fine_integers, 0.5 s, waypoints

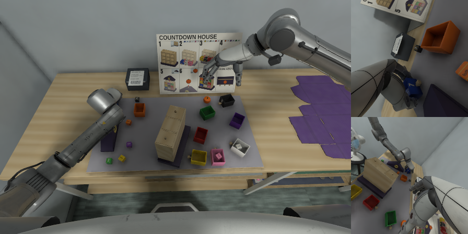R 570 -191 261, 0 0 -100, 26 96 0, 104, tips 9 -10 133, 25 112 135, 6 113 135, -11 113 131. L 655 302 33, 16 45 -88, -94 35 0, 45, tips 13 -20 134, 26 -80 135, 7 -80 135, -11 -44 68. Base. Head -2 55. Camera 127 -3 687, 56 -2 -83, -3 -100 0
56992,-19089,26051,-4167,-31106,-23,10370,875,-1008,13304,2485,11238,13487,648,11279,13530,-1136,11324,13130,65499,30157,3332,-15471,22206,3974,4459,1349,-1952,13393,2566,-8012,13517,686,-8050,13518,-1053,-4374,6794,0,0,0,-341,9686

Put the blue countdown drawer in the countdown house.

57003,-19091,26044,-4167,-31109,-24,10370,877,-993,13308,2491,11221,13493,655,11266,13535,-1140,11305,13136,64915,29174,6641,-13710,22948,3649,2959,1538,-4288,12902,2466,-6731,13320,661,-6761,13238,-1051,-4475,6287,1,4,0,-334,9686
